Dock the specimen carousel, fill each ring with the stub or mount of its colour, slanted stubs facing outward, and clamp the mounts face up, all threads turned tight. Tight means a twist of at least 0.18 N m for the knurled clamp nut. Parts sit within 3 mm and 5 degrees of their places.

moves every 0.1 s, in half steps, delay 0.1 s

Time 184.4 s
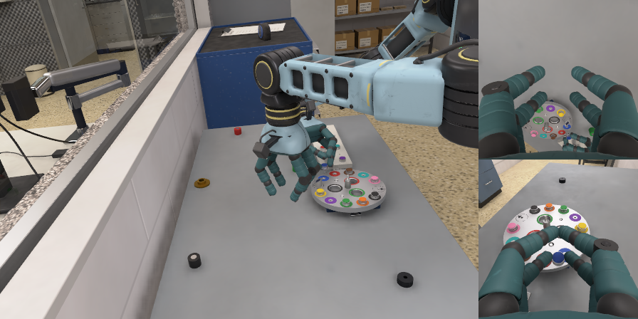C528 R538616458522539411403500476000t519494630i519507630m481515631r481485631e595584537 L510597403500600499418500557030t518523631i519477631m481478631r481523631e559538345

hold
hold
hold
hold
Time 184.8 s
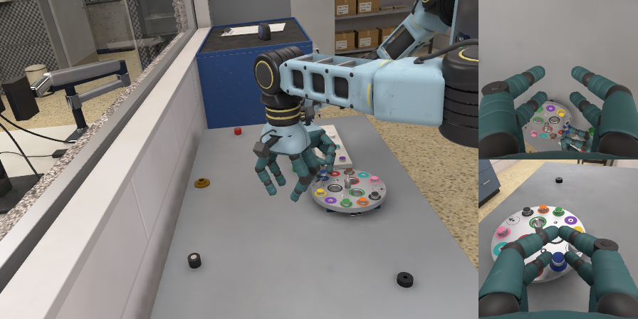C528 R536617455522539410403500477000t519494630i519507630m481515631r481485631e594585535 L510597403500600499418500557030t518523631i519477631m481478631r481523631e559538344

R502502499
R502506499
R502512499
R504516499
R504512499
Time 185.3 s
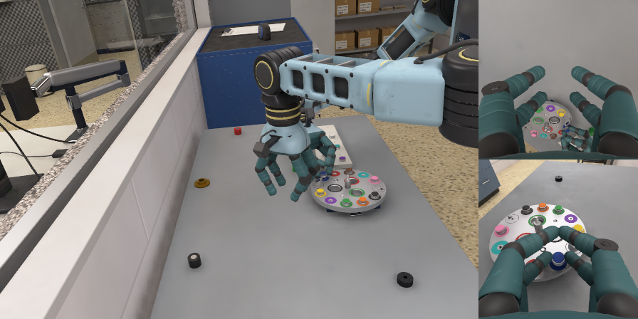C528 R536619455522539410403500477000t519494630i519507630m481515631r481485631e594585535 L510597403500600499418500557030t518523631i519477631m481478631r481523631e559538344

hold
hold
R502500499
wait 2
Rt500501500i500498499m500496499
Rt500495500i500503500m500499499r500501499
Rt500490501i500509501m500502500r500498500
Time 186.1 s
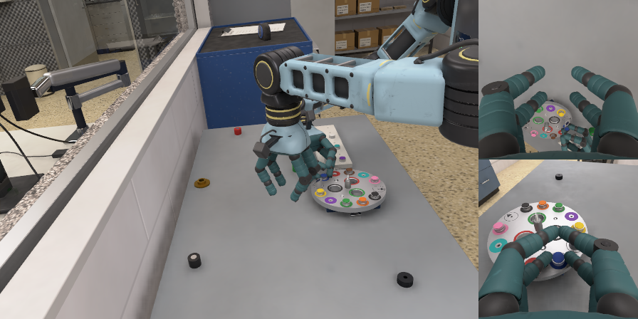C528 R537620454522539410403500477000t519494631i519507630m481515631r481485631e594586534 L510597403500600499418500557030t518523631i519477631m481478631r481523631e559538345

Rt500488500i500511500m500503500r500497500
Rm500503500r500497500
Ri500505500m500503500r500497500
Rm500503500
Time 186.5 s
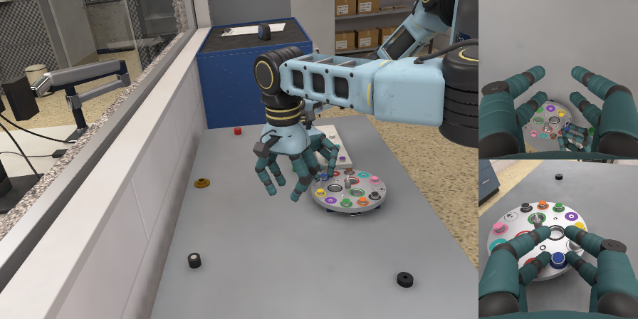C528 R537620454522539410403500477017t519483631i519516631m481517631r481483631e594586534 L510597403500600499418500557030t518523631i519477631m481478631r481523631e559538345

Rm500503501
R502494499m500503501r500498501
R502482499m500503501
R505472513m500501500r500500501
R510470539m500499500r500501500
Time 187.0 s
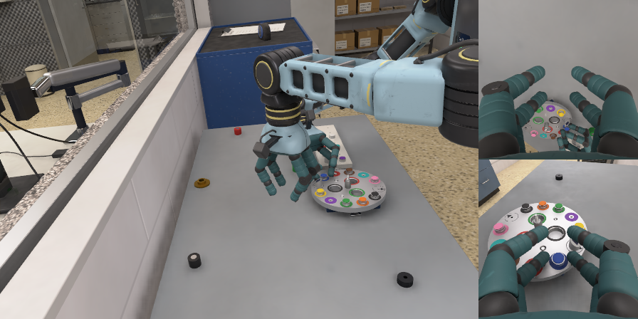C528 R537619454522539410403500477021t519481631i519518631m481520631r481480631e594585534 L510597403500600499418500557030t518523631i519477631m481478631r481523631e559538345

R517476572
R521486601
R524496621500500500500
R527502628
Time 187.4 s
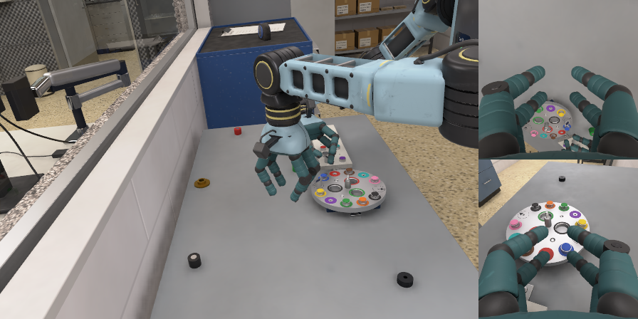C528 R539615465521539410403500477021t519481631i519518631m481519631r481481631e598582541 L510597403500600499418500557030t518523631i519477631m481478631r481523631e559538344

R528510630
R527516628
R524522615e516474526
R520526591
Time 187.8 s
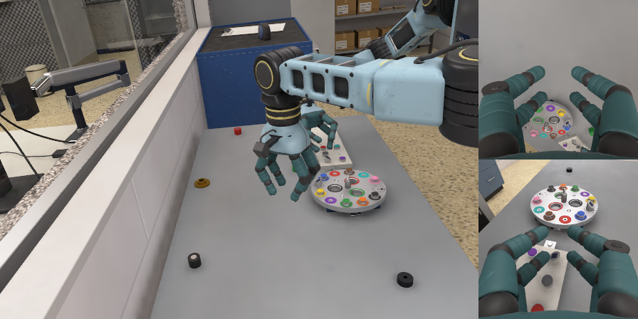C528 R543617487521539410403500477021t519481631i519518631m481519631r481481631e605577549 L510597403500600499418500557030t518523631i519477631m481478631r481523631e559538344

R515530560
R509532531
R504528511
hold
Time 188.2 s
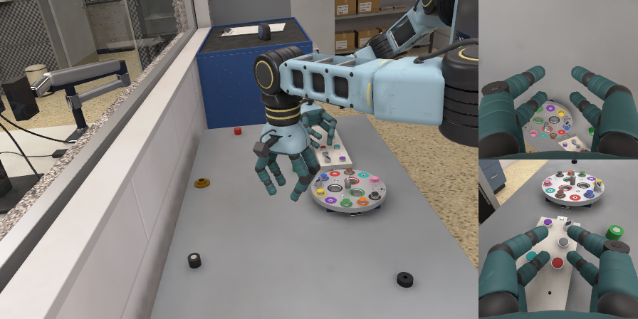C528 R545621500521539410403500477021t519481631i519518631m481519631r481481631e606575551 L510597403500600499418500557030t518523631i519477631m481478631r481523631e559538345

hold
hold
hold
Rt500504500i500495500m500495500r500506500
hold
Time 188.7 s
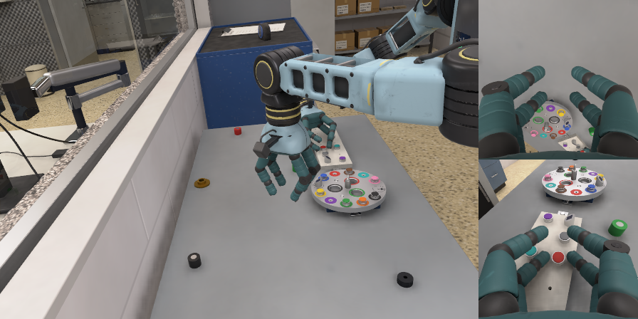C528 R545624500521539410403500477021t519481631i519518631m481519631r481481631e606576550 L510597403500600499418500557030t518523631i519477631m481478631r481523631e559538345

Rt500504500m500495500
Rt500504500i500495500m500494499r500506499
Rt500504500i500495500m500499499r500501499
Rt500504500
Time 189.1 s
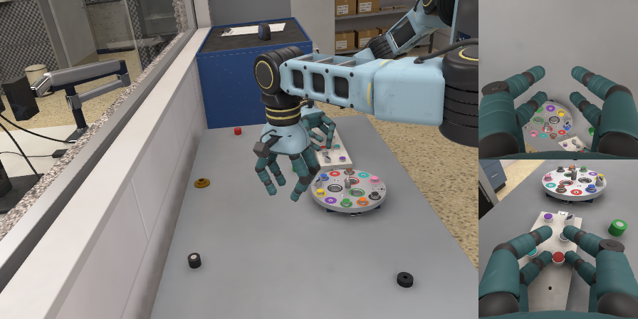C528 R545623500521539410403500477010t519486631i519512631m481516632r481484632e606576550 L510597403500600499418500557030t518523631i519477631m481478631r481523631e559538345

Rt500504500i500495500
Rt500504500i500495500
Rt500504500i500495500
Rt500504500m500499500
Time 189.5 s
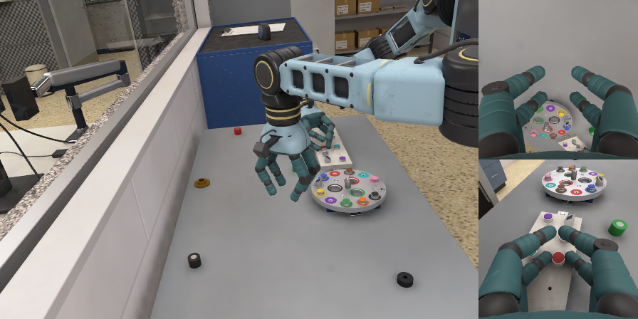C528 R545624500521539410403500477000t519491631i519507631m481516631r481484631e606576550 L510597403500600499418500557030t518523631i519477631m481478631r481523631e559538345

Rt500504500m500500501
Rt500502499i500495498m500495499r500505499
Ri500495497m500495498r500506498
hold
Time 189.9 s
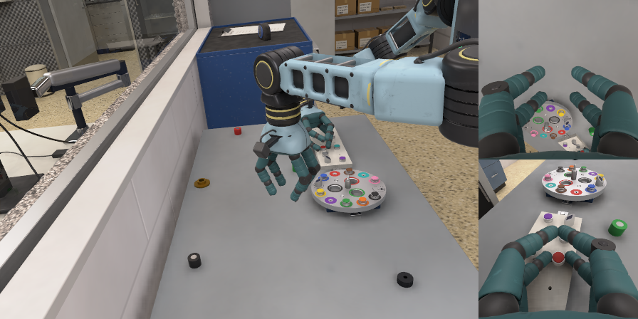C528 R545624500521539410403500477000t519493631i519506632m481516631r481485631e606576550 L510597403500600499418500557030t518523631i519477631m481478631r481523631e559538345

R502494499
R502486499t500502499
R502474499
R502466499
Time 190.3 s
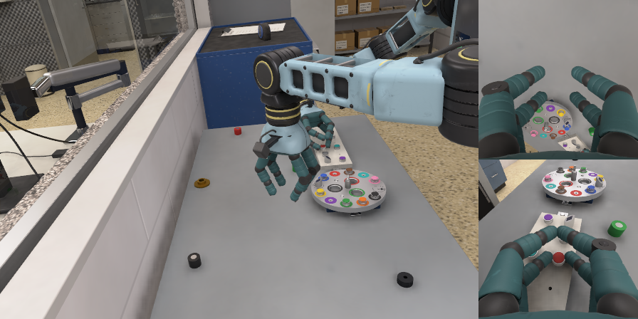C528 R545622500521539411403500477000t519492631i519505630m481516631r481485631e606575550 L510597403500600499418500557030t518523631i519477631m481478631r481523631e559538345

R501462485
R501464461
R499468432
R500476404
